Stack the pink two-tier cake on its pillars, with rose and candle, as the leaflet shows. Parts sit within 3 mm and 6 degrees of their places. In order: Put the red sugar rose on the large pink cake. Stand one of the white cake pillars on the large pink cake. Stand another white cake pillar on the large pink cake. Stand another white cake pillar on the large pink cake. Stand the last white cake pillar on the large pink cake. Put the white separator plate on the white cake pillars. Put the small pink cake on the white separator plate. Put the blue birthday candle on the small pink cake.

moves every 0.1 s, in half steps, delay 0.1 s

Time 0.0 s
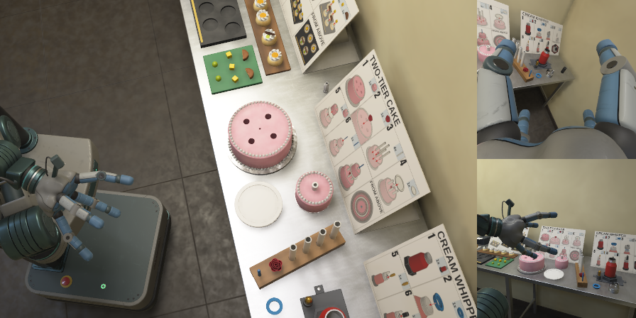C567 R406769332586529459451530418160t500407658i593500658m500593658r407500658e318794395

hold
B503500505
B512500518
B524501535
R506502501 B533502550
B540502559
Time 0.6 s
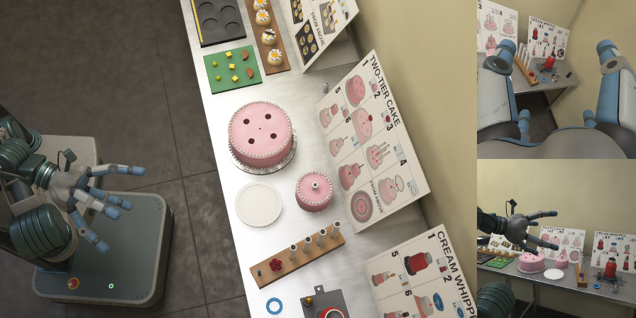C567 R416769338589529466457530415160t500407658i593500658m500593658r407500658e322794394

B543502563
B542503563
B538502557
B532501544
B522501530
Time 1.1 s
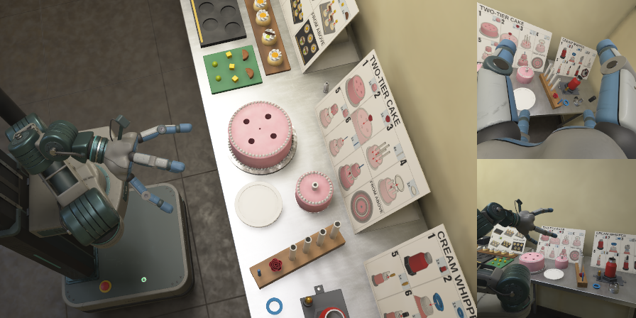C567 R445769363595529487478530407160t500407658i593500658m500593658r407500658e340794395

B510500515
R495498497
hold
hold
hold
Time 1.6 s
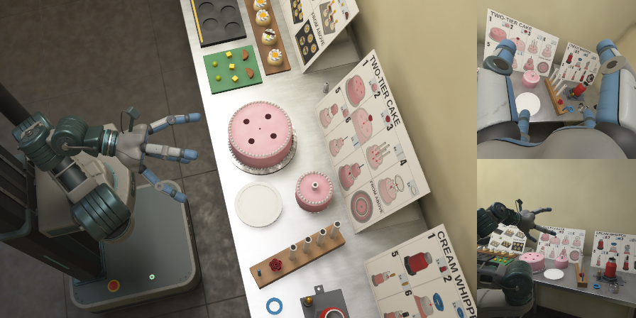C567 R449769367595529491482530406160t500407658i593500658m500593658r407500658e345794396

hold
E499500
E486502
E458507
E426512
E402516
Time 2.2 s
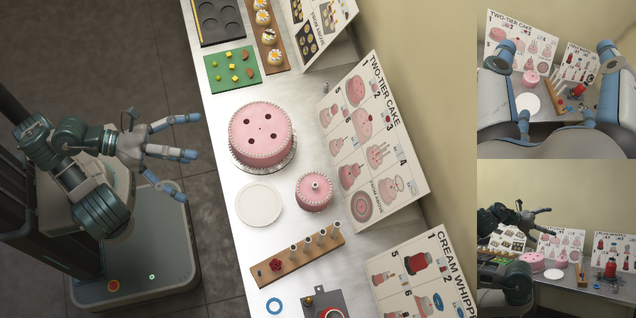C567 R449769367595529491482530406160t500407658i593500658m500593658r407500658e345794396

E396516
E410514
E442509
hold
hold
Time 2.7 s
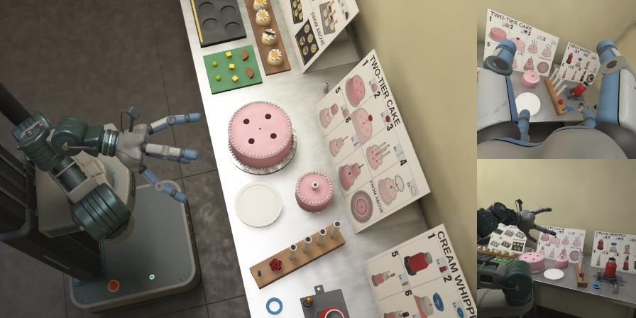C567 R449769367595529491482530406160t500407658i593500658m500593658r407500658e345794396

hold
hold
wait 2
Rt500504499i501500498m500501498r499500498
Rt500511502i495500501m500495501r505500501
Rt500530506i483500505m500483505r517500505
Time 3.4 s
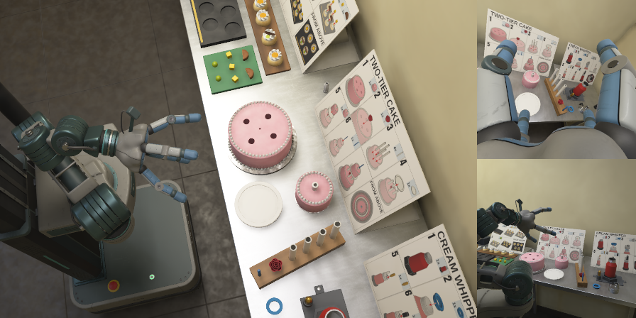C567 R449769367595529491482530406160t500409657i593500657m500593657r407500657e345794396

Rt500530505i483500505m500483505r517500505
Rt500530502i483500504m500483504r517500504
Rt500530498i483500503m500483503r517500503
Rt500530495i483500502m500483502r517500502
Rt500529493i484500501m500484501r516500501
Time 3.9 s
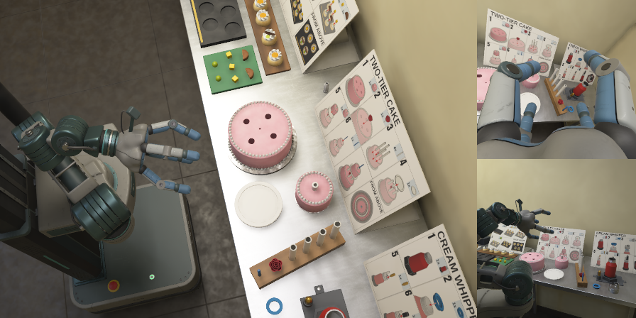C567 R449769367595529491482530406094t500456662i569500663m500569663r431500663e345794396

Rt500527490i488500500m500488500r512500500
Rt500526487i491500499m500491499r509500499
Rt500523487i493500499m500493499r507500499
Rt500519488i494500499m500494499r506500499
R502498499t500517489i494500498m500494498r506500498
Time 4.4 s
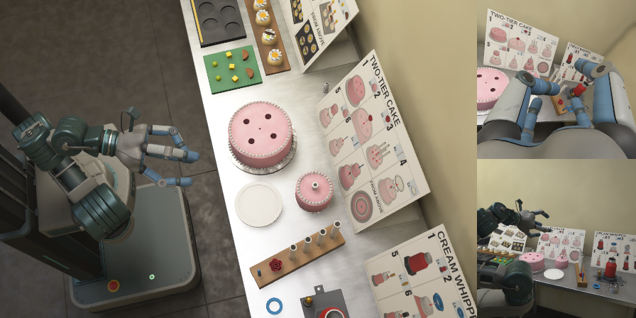C567 R449769367595529491482530406036t500498645i553500663m500553663r447500663e345794396

R508494493494496502500t500515489i494500498m500494498r506500498
R515490484487492505500t500514489i495500498m500495498r505500498
R526492471481490505500t500513489i494500498m500494498r506500498
R535494462475486507500t500513489i494500498m500494498r506500498
R540498458471484508500t500509492i495500498m500495498r505500498
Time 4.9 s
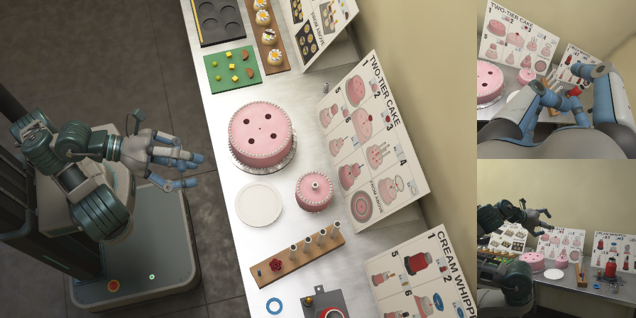C567 R453767363595532493487518403004t500522627i544500660m500544660r456500660e347787395

R541502455469482509500t500505495i496500498m500496498r504500498
R543508454469482509500
R543512454469484509500m500498499
R541514455469484507500e547448483
R540518458469482509500
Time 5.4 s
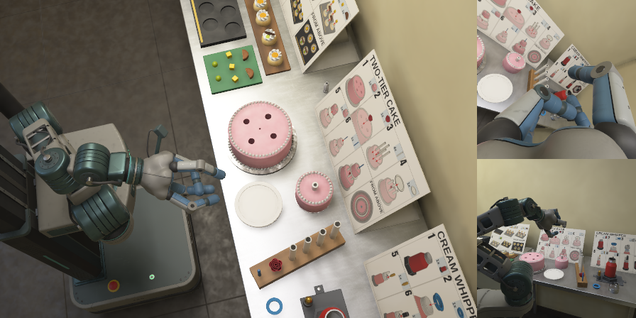C567 R465769351592539498503489401000t500528621i539500658m500539658r461500658e356769390

R540522458469482509500
R540524458469484509500
R539528460469484509500
R537532461469484509500
R534534464469484509500
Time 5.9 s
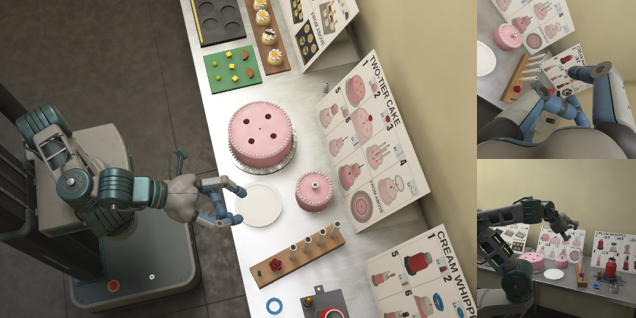C567 R476776339588547501522462410000t500528621i539500658m500539658r461500658e368757382

R533536467469482509500
R531542467469482509500
R529546468469484509500
R526548473469484509500
R523550477467484510500
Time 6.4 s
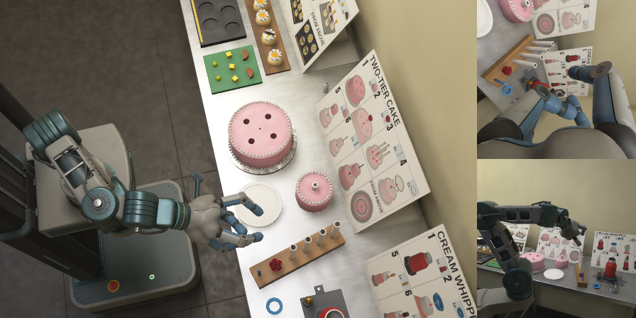C567 R484788330583555501539441429000t500528621i539500658m500539658r461500658e377749373

R520554480467484510500
R519554482469484509500
R515556484469484509500
R512558487469484509500
R509558490469484509500
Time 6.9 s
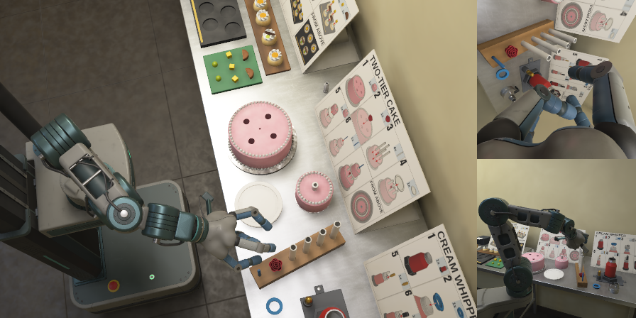C567 R490803325578562497555428457000t500528621i539500658m500539658r461500658e384746368

R506558493469484509500
R505556496469484509500
R503552497473486508500
R502540499479490508500
R502526499487494505500
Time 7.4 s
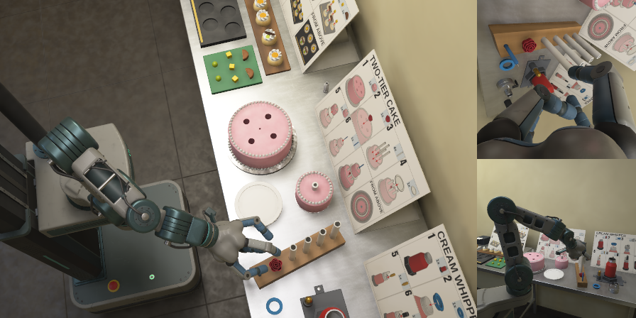C567 R491818323574566491565425485000t500528621i539500658m500539658r461500658e389745365

R502512499492496503500
R500504500
hold
hold
R506520498
R512540498
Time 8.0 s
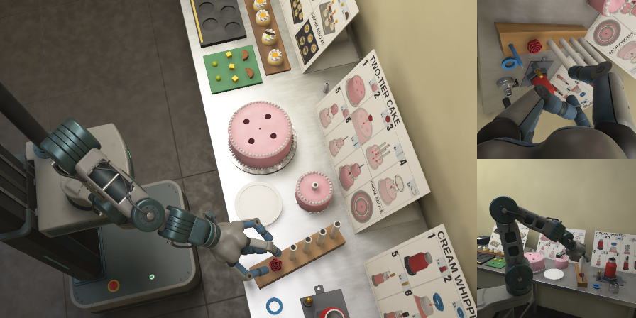C567 R491821323573567490566426491000t500528621i539500658m500539658r461500658e390745365

R516556498
R518564498
R516566496
R514566497
R508560499
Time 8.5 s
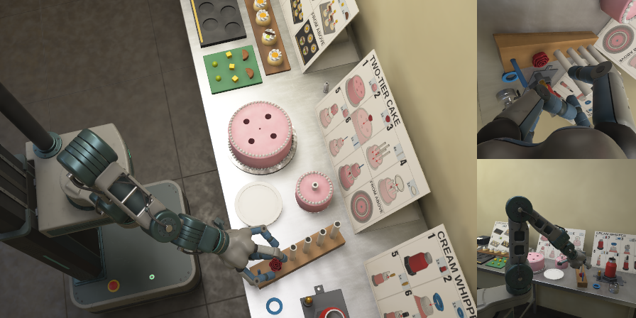C567 R496835322573567490567426491000t500528621i539500658m500539658r461500658e402744356

R504556499
R500548500
R498538501
R498520501
R500506500
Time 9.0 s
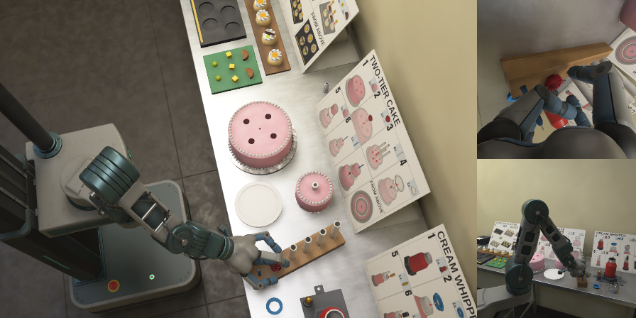C567 R497850322573567490567426491000t500528621i539500658m500539658r461500658e413747347

hold
R500500500
Ri491500500r509500500
Ri494500502r506500502
Ri494500502r506500502
Ri493500501r507500501
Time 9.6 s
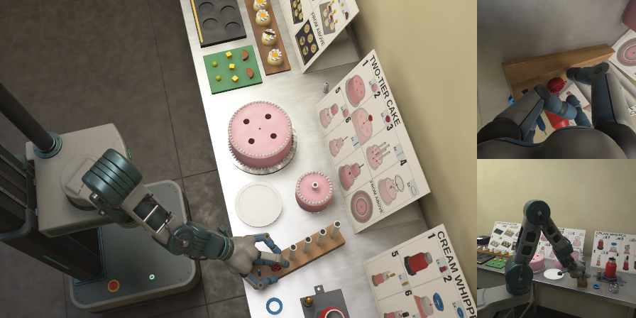C567 R497850322573567489566426491000t500528621i534500658m500539658r466500658e414747347

Ri493500501r507500501
Ri491500500r509500500
Ri490500499r510500499
Ri489500498r511500498
Ri488500496r512500496
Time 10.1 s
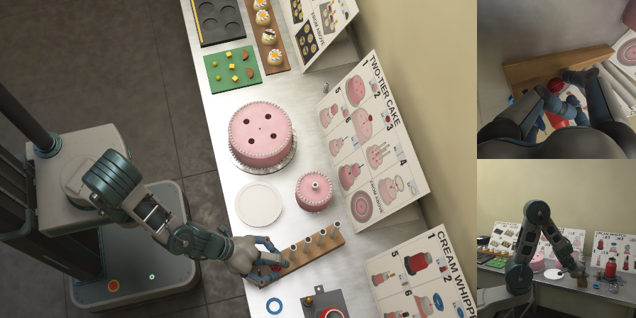C567 R497850322573567489566426491000t500528621i526500660m500539658r474500660e414747347

Ri488500496r512500496
hold
hold
R500480500
R500458500
R494438507500498500500
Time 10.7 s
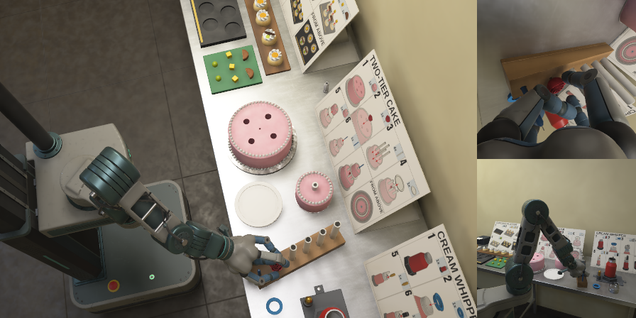C567 R497848322573567490566426491000t500528621i525500661m500539658r474500661e413747348

R487430517500494500500
R481428541500488500500
R478434561500484500500
R481454560500486500500e434504535
R489474551500490500500e440504494
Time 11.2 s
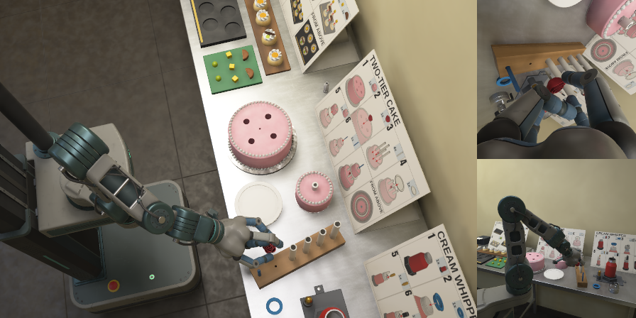C567 R492830332574567496567426497000t500528621i525500661m500539658r474500661e395744361

R492484541503492501500e445504473
R492482541502492499500e453504477
R489480557500490500500e453506477
R486478579500486500500e449506470
R485478593500484500500e455508465
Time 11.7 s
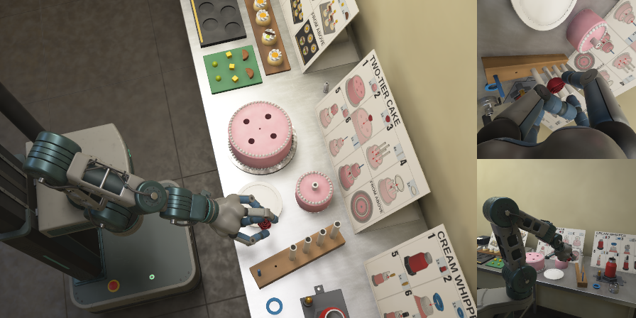C567 R489825346574567502567426502000t500528621i525500661m500539658r474500661e381746358

R486482601500484500500e470506464
R489484604500482500500e486506467
R489486604501482502500e503502467
R489490604501484502500e519498470
R492494605500484500500e533494475
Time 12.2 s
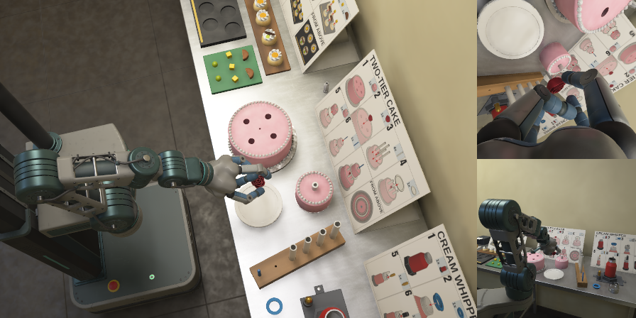C567 R486820374573567513566426512000t500528621i525500661m500539658r474500661e374747348

R493496605502482499500e544490486
R493498605502482499500e549488501
R495502604500482500500e551490518
R498506605500482500500e552494532
R504512599500484500500
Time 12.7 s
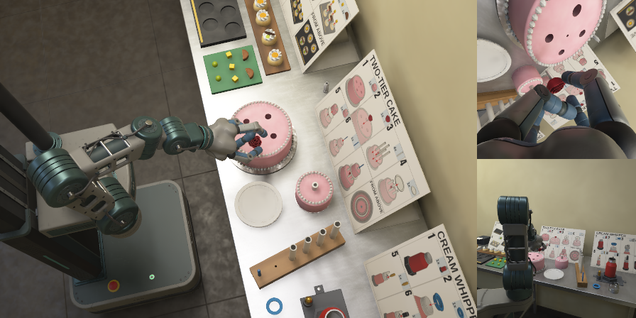C567 R484820403570567525563426523000t500528621i525500661m500539658r474500661e386745347

R513520587500484500500
R514528563502488499500
R509532531502494499500
R502526506
R500514500
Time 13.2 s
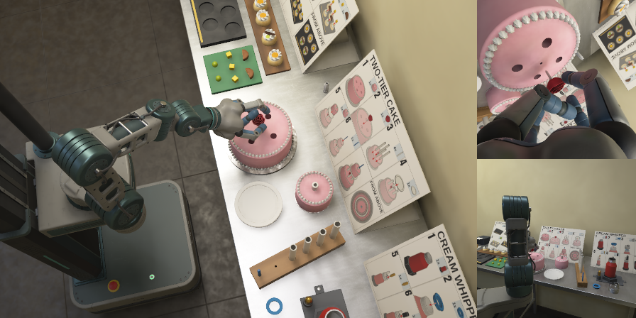C567 R486826420567567531561426528000t500528621i525500661m500539658r474500661e398744358

hold
hold
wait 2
R502504499
R502508499
R500512500497500499500
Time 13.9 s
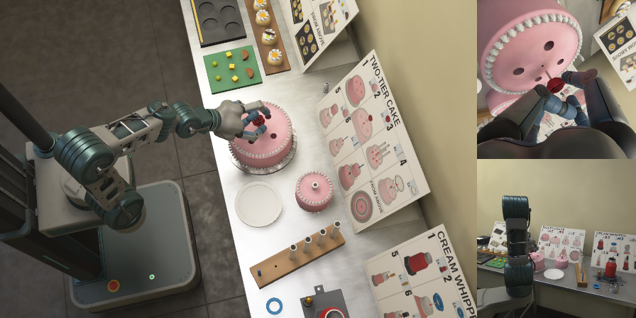C567 R487828420567567532561426528000t500528621i525500661m500539658r474500661e399744359

R500512500
R501508502500500500500
R502506499
R502506499
R502506499
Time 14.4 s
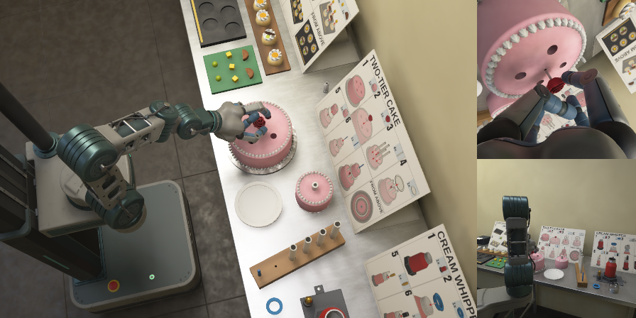C567 R487830420567567531561426529000t500528621i525500661m500539658r474500661e400744360

R502506499
R500506500
hold
hold
hold
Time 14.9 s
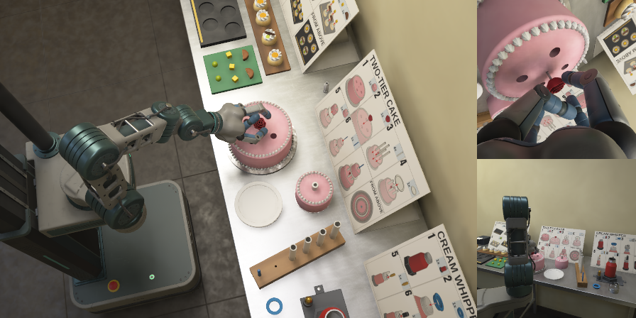C567 R487832420567567531561426529000t500528621i525500661m500539658r474500661e401745361

R500510500
R500520500
R500522500
R499518498
R500512500
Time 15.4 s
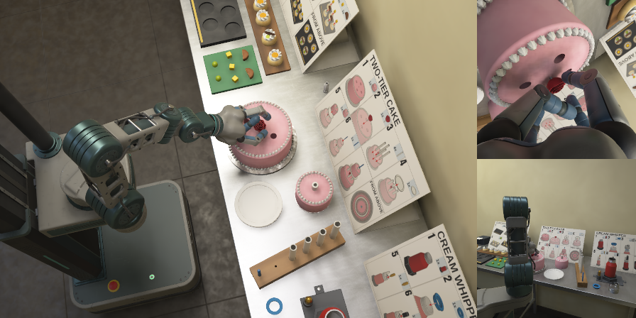C567 R487836420567567531561426529000t500528621i525500661m500539658r474500661e402745363

hold
R500500500
hold
Ri505500500m500511500r494500500
Ri509500500m500513501r491500500
Ri508500500m500513501
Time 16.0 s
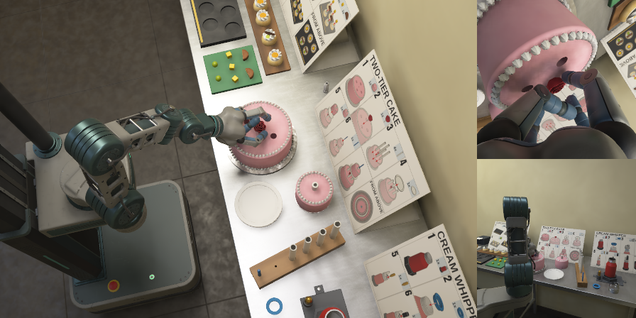C567 R487837419567567531561426529000t500528621i526500661m500541658r474500661e403745364

Ri506500499m500513500r495500499
Ri501500498m500512499r500500498
Rr501500498
Ri499500498r501500498
hold
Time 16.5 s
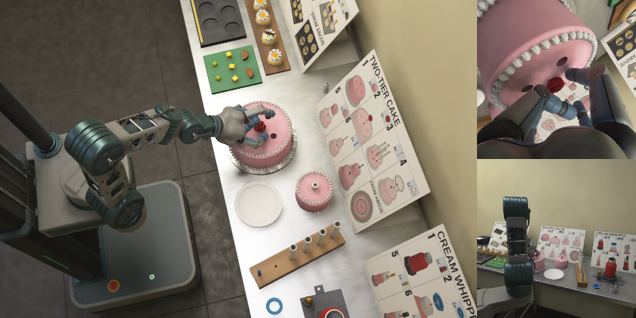C567 R487837419567567531561426529012t500528621i533500659m500560658r467500659e403745364

Rr500500499
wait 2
R500480500
R501460497
R501442485500506500500
R505432468500512500500
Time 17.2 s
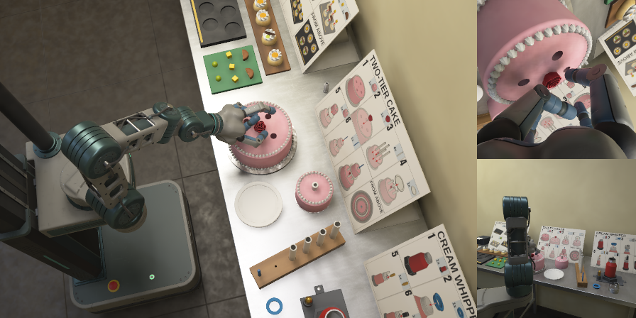C567 R487832419567567531560426529014t500528621i532500658m500562658r468500658e401745361

R510438445500516500500
R515452420500518500500
R518466408500520500500
R517474407500520500500
R517480407500520500500
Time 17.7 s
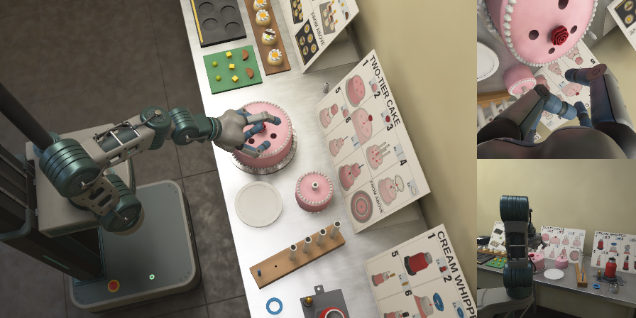C567 R490818402571567521564426519014t500528621i532500658m500562657r468500658e391744351

R517486402500520500500
R517488402500520500500
R518490404500520500500
R518494404500520500500
R517496402500522500500
